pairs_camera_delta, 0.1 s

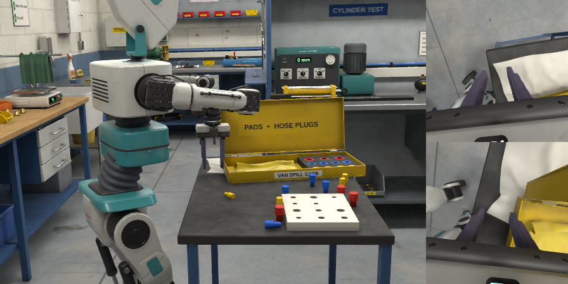R 1 93 2059, 1 98 22, 99 -4 11, 58. L -22 -2 2252, 3 97 22, 100 -1 -8, 47. Base. Camera 576, -3 -97 -22

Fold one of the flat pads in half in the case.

R: position x=+9 y=+0 z=+1 rotation rx=+0.1 ry=+1.2 rz=-0.7 grip=-34 | L: position x=+3 y=+4 z=+0 rotation rx=+0.0 ry=-0.5 rz=-0.1 | base forward=+0 left=+0 turn_left=+0.0
